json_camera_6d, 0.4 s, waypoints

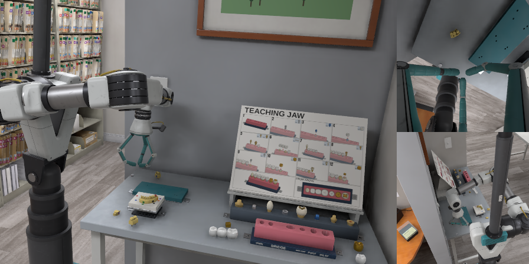R -228 148 1327, -12 98 18, -13 16 -98, 15, tips 0 -15 167, 11 7 167, -12 7 167. Camera 579, 6 -96 -28
{"arm": {"position": [-0.228, 0.148, 1.327], "rotation": [0.984, 0.142, -0.109, -0.132, 0.164, -0.978], "gripper": 0.015, "thumb": [0.000, -0.015, 0.167], "index": [0.011, 0.007, 0.167], "middle": [-0.012, 0.007, 0.167]}}

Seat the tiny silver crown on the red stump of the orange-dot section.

{"arm": {"position": [-0.249, 0.144, 1.371], "rotation": [0.992, 0.031, 0.119, 0.104, 0.299, -0.949], "gripper": 0.019, "thumb": [0.000, -0.016, 0.167], "index": [0.013, 0.008, 0.167], "middle": [-0.014, 0.008, 0.167]}}
